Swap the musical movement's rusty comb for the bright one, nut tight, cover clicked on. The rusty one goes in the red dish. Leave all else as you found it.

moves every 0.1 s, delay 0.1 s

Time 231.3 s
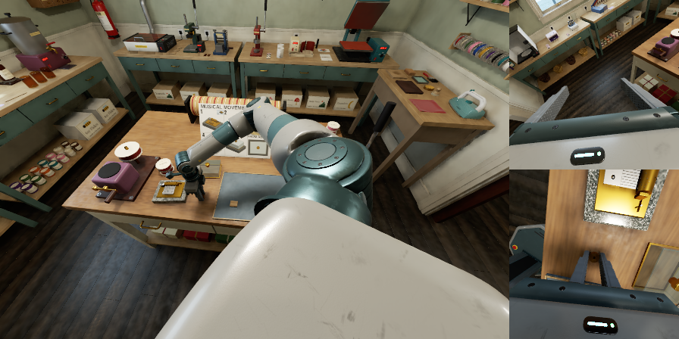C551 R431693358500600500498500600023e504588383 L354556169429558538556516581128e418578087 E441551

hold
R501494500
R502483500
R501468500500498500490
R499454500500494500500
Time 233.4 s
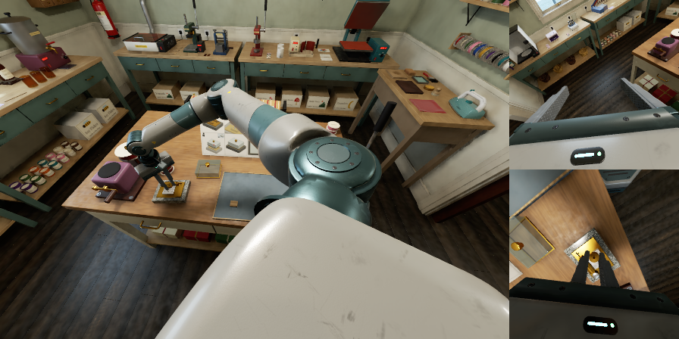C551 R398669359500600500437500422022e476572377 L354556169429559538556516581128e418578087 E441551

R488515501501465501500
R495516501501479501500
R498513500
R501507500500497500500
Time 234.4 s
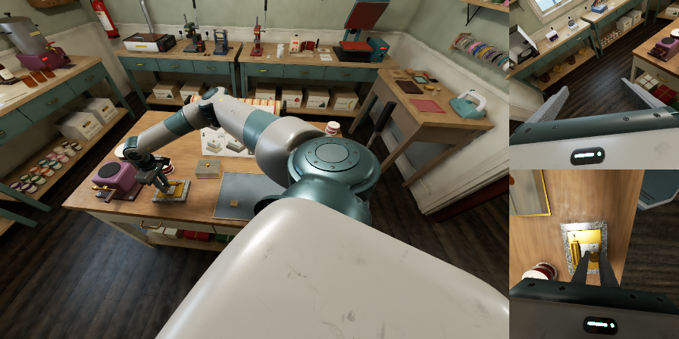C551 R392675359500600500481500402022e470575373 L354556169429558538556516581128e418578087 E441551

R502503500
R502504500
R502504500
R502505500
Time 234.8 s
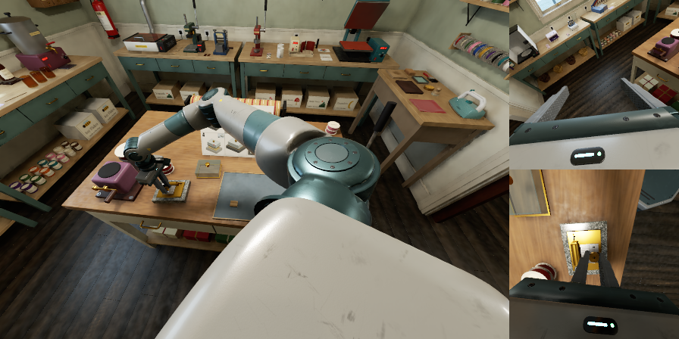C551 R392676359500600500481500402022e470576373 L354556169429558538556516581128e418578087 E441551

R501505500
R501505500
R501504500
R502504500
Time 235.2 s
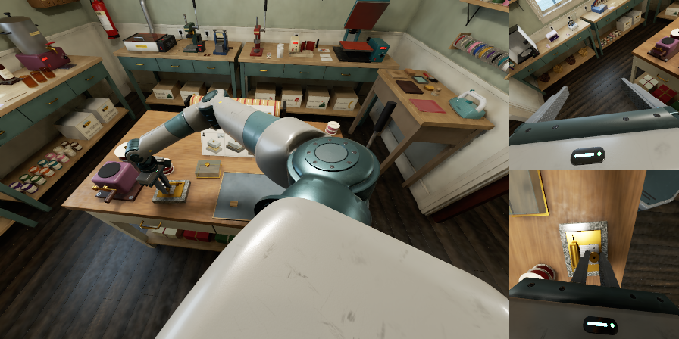C551 R392678359500600500481500402022e470577372 L354556169429558538556516581128e418578087 E441551

hold
hold
R501501500500523500500e498500498
R501501500500547500500
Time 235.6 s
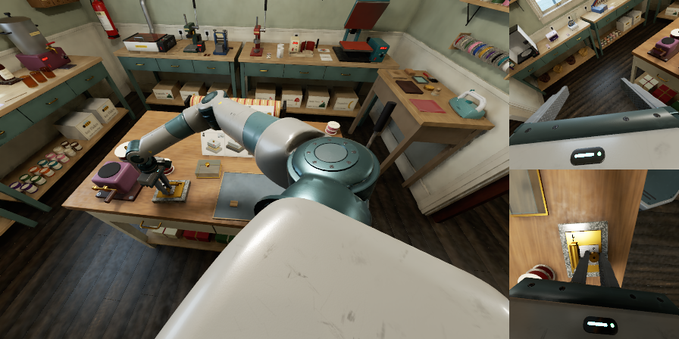C551 R392679359500600500481500402022e469578372 L354556169429558538556516581128e418578087 E441551

R501501500499566500500
R501501500499571501500
R502500501500573501500
R502500501500573500500
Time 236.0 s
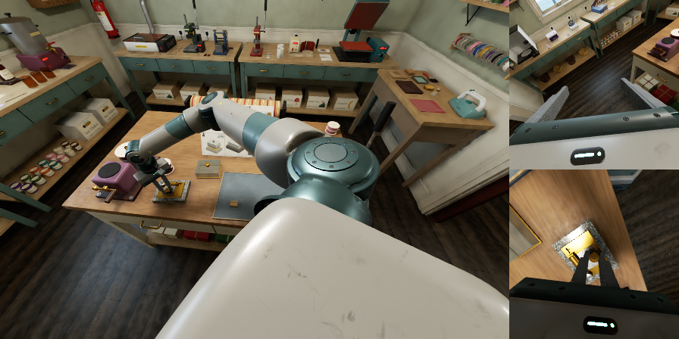C551 R392679359500600500427500431022e469578372 L354556169429558538556516581128e418578087 E441551

R502500501500573500500
R502500501500573501500
R502500501500573501500e499504499
R502500501500573500500
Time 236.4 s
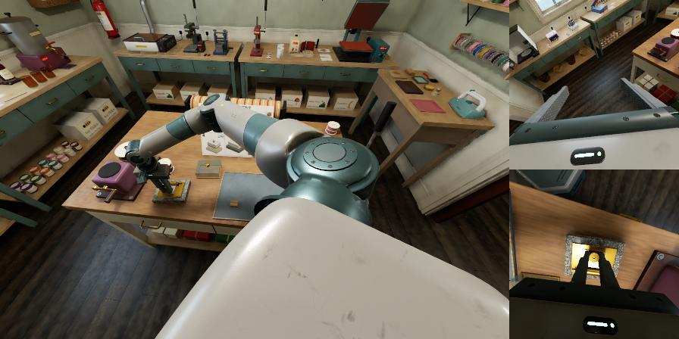C551 R392679359500600500400500510022e470580372 L354556169429559538556515581128e419578087 E441551

R502500501500572500500
R502500501500572500500
R502500501500572500500
R502500501500572500500
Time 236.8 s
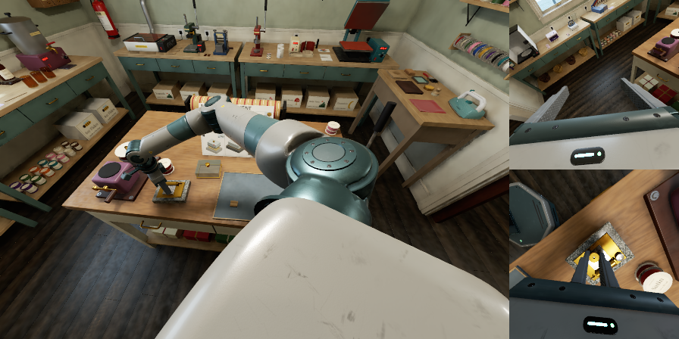C551 R392679359500600500442500581022e471581372 L354556169429558538556516581128e419578087 E441551

R502500500500572500500
R502500500500572500500
R502500500500572500500
R502500500500573500500e500505498
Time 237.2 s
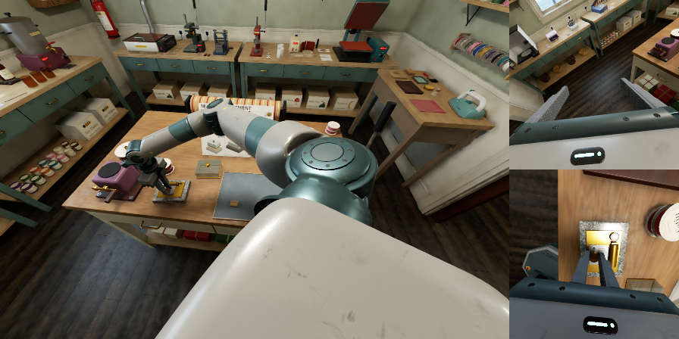C551 R392679359500600500512500599022e472584372 L354556169429558538556516581128e419578087 E441551

R502499500500573500500
R502499500500572500500
R502499500500572500500
R502499500500572500500
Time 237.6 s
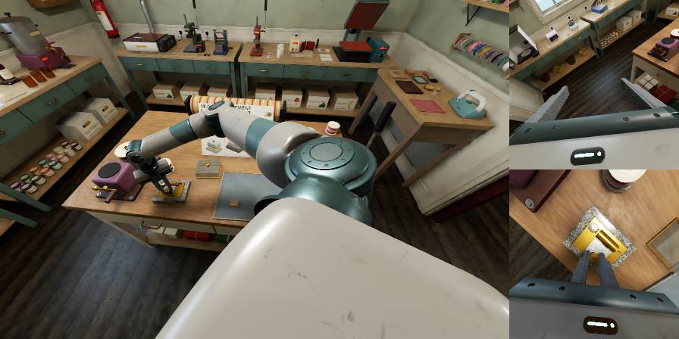C551 R392679359500600500588500547022e473586371 L354556169429559538556516581128e419578087 E441551

R502499500500572500500
R502499500500572500500
R502499500499571500500
R502499500499554500500
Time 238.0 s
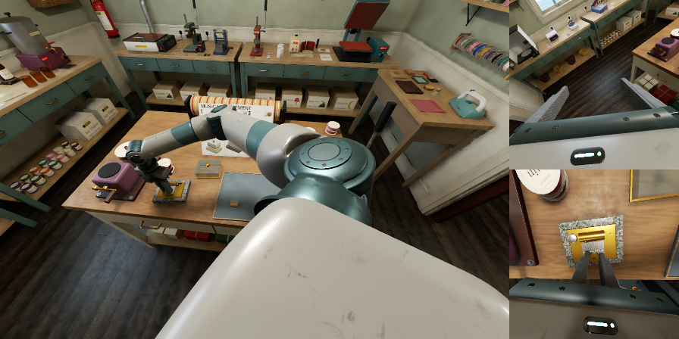C551 R392679359500600500594500465022e474589371 L354556169429559538556516581128e419578087 E441551

Re498500499
R502499500500511500500
hold
hold
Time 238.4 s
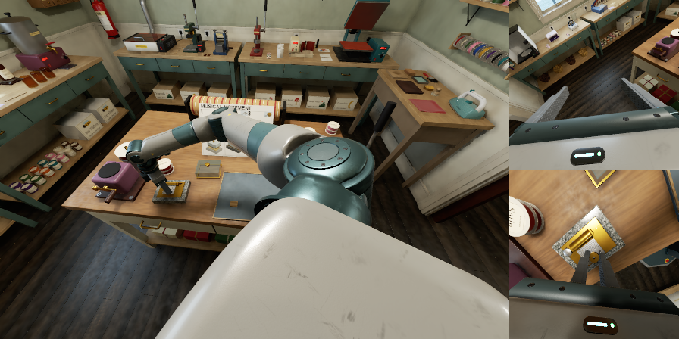C551 R392679359500600500568500426022e474589371 L354556169429558538556516581128e419578087 E441551

hold
R502499500500476500514
R502499500500453500511
R501499500500435500500
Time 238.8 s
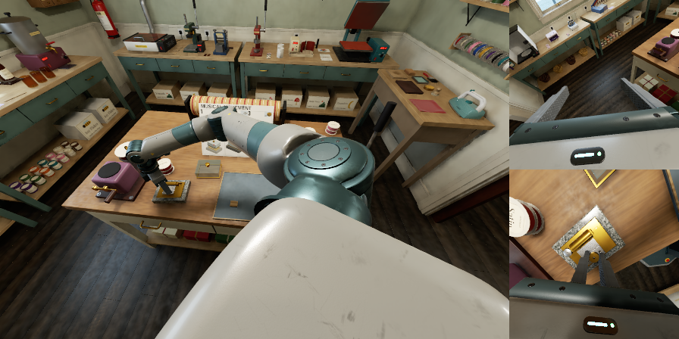C551 R392679359500600500571500430034e474589371 L354556169429559538556516581128e419578087 E441551

R501499500500430500500
R501499500500429500500
R501499500500428500500
R501499500500428500500
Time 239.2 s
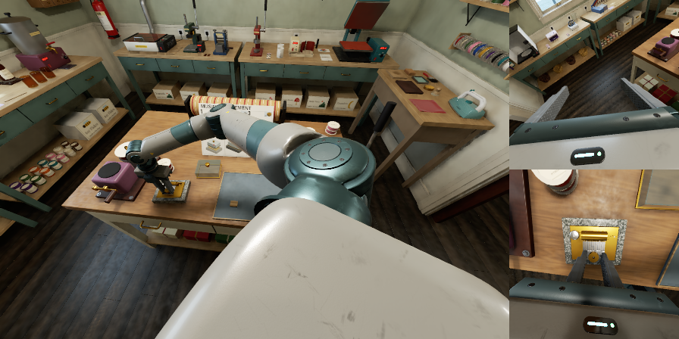C551 R392679359500600500600500500033e473587371 L354556169429558538556516581128e419578087 E441551

R501499500500428500500
R501499501499428500500
R501499501499428500500
R501499500500428501500
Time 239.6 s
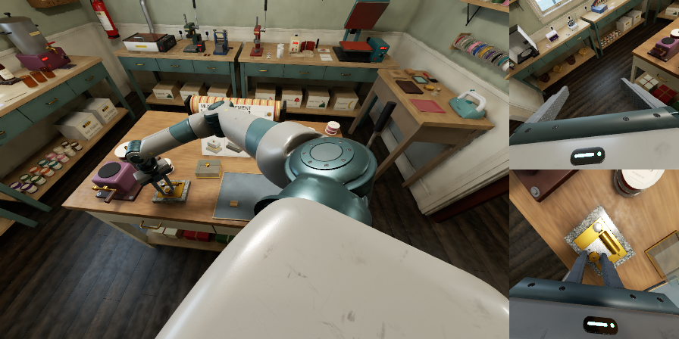C551 R392679359500600500566500575033e472585371 L354556169429558538556516581128e419578087 E441551

R502499500500428501500
R502499500500429501500
R502499501500429500500e495492500
R501499500500429500500
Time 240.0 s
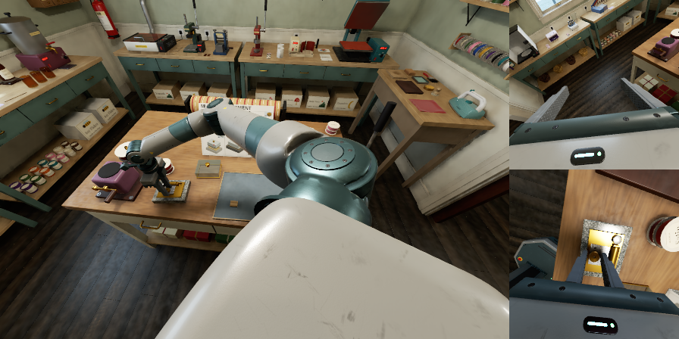C551 R392679359500600500487500599033e472583372 L354556169429558538556516581128e419578087 E441551

R501499500500428500500
R501499500500428500500
R501499501500428500500
R502499500500428500500
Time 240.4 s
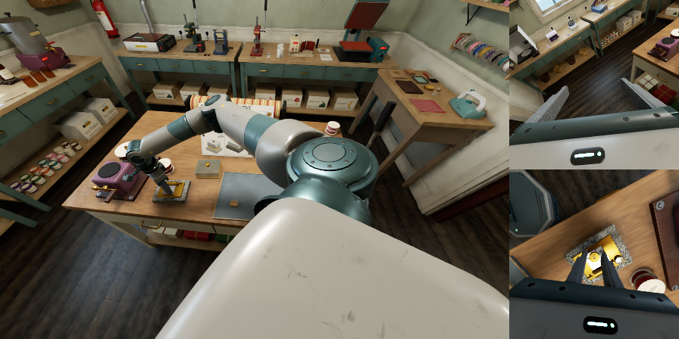C551 R392679359500600500424500565033e471580372 L354556169429558538556516581128e418578087 E441551

R502499500500428500500
R502499500500428500500
R501499500500428500500
R501499500500429500500
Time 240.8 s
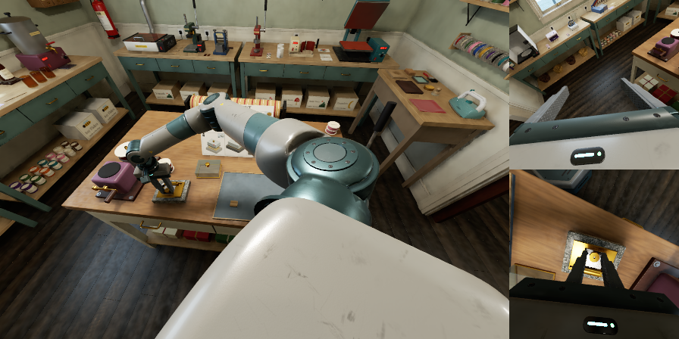C551 R392679359500600500401500486033e470579372 L354556169429558538556516581128e418578087 E441551

R501499500500429500500
R501499501500430500500
R501499501500447500500
R501499500500471500483
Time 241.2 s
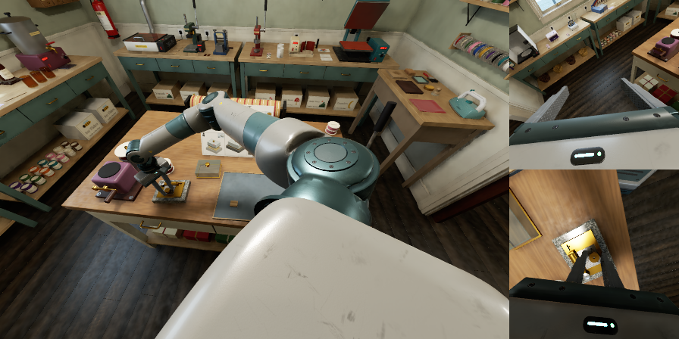C551 R392679359500600500454500411033e470578372 L354556169429558538556516581128e418578087 E441551

R502499500500508500500e498498499
R502500500500540500500
R502500500500561500500
R502500500500570500500
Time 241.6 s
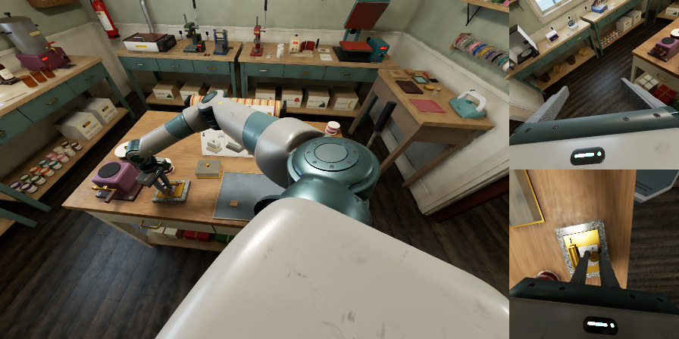C551 R392679359500600500461500408024e469577372 L354556169429558538556516581128e418578087 E441551

R502500500500572500490
R502500500500572500500
R502500500500572500500
R502499500500572500500
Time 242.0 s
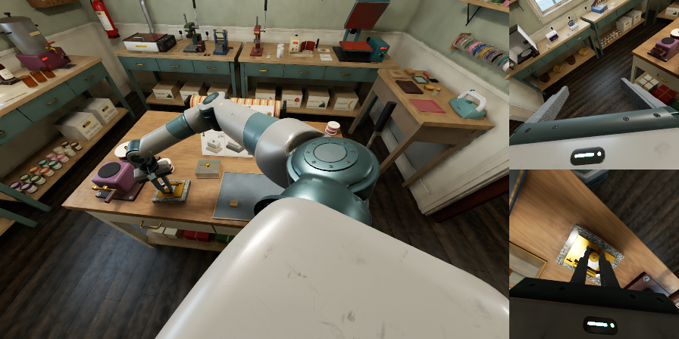C551 R392679359500600500406500467024e470579372 L354556169429558538556516581128e418578087 E441551

R502499500500572500500e498503498
R501500500500572500500
R501500500500572500500
R501499500500572500500
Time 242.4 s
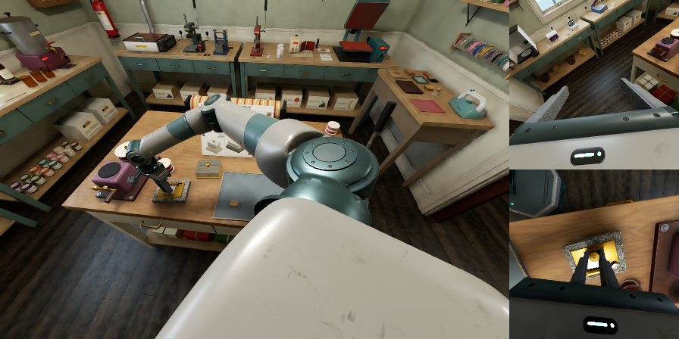C551 R392679359500600500413500549024e471580372 L354556169429558538556516581128e419578087 E441551

R501499500499572500500
R501499500499572500500
R501500500500573500500
R501500500500573500500
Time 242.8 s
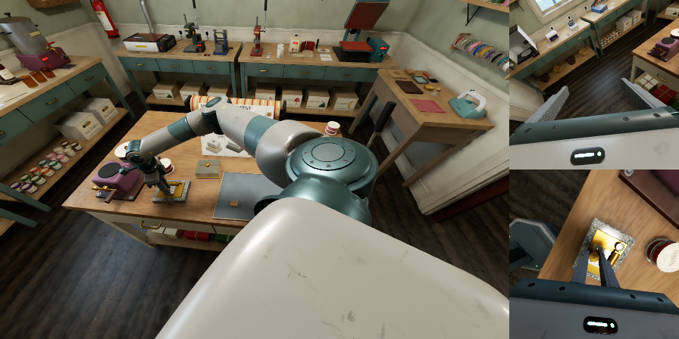C551 R392679359500600500479500598024e471582372 L354556169429559538556516581128e419578087 E441551

R501500500500572500500e500505498
R501500501500572500500
R501499501500572500500
R501500501500572500500
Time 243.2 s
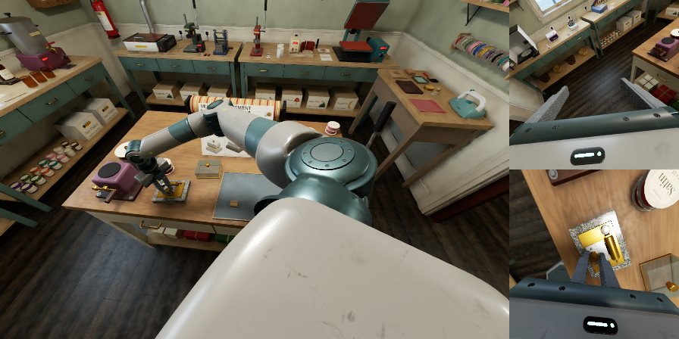C551 R392679359500600500560500580024e472584371 L354556169429558538556516581128e418578087 E441551

R501500501500572500500
R501499501500572500500
R501499501500573500500
R501499501500573500500
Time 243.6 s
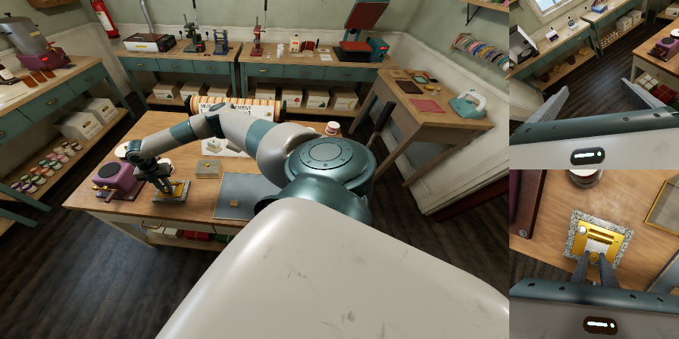C551 R392679359500600500600500508024e473587371 L354556169429558538556516581128e418578087 E441551

R501499501500572500500e500506497
R502499501500557500500
R502499501500535500500
hold
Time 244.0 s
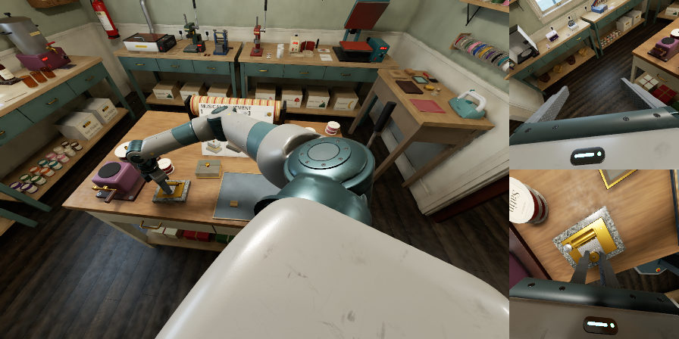C551 R392680359500600500574500433024e474589371 L354556169429558538556516581128e419578087 E441551

hold
hold
hold
R502499501500476500514
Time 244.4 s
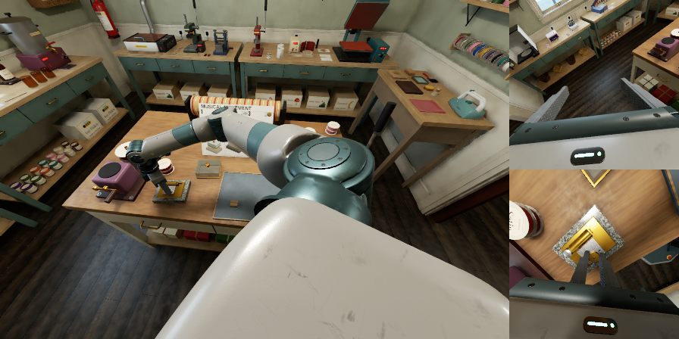C551 R392680359500600500565500424024e474590371 L354556169429559538556516581128e419578087 E441551

R502499501500452500509
R501499500500434500500
R501500499500429500500
R501499499500428500500
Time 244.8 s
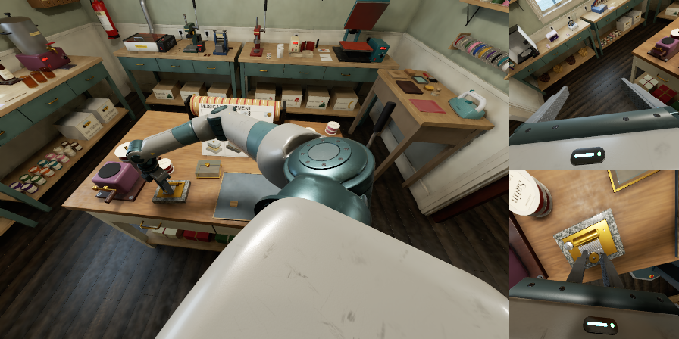C551 R392680359500600500590500457033e474589371 L354556169429558538556516581128e419578087 E441551

R501499500500428500500
R501499500500428501500
R502500500500428501500
R502499500500428501500
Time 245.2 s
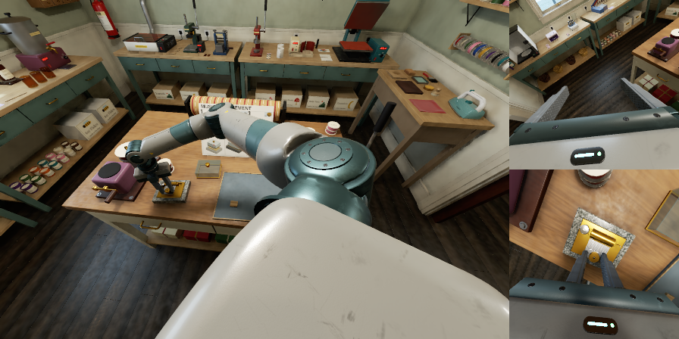C551 R392680359500600500592500540033e472586371 L354556169429558538556516581128e419578087 E441551

R501499501500428500500e495491500
R501499501500428500500
R501499500500428500500
R501499500500428500500
